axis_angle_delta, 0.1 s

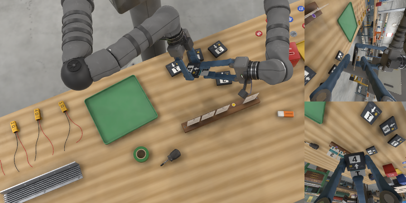R 438 -44 183, 40 14 -90, -60 79 -14, 64. L 478 -10 197, -69 -61 -40, -40 -14 91, 35. Camera 889 -385 1257, -36 12 -92, 53 84 -10

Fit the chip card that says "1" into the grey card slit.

right position: 0.0 -0.1 0.0; gripper: 5.4
left position: 0.6 0.6 0.4
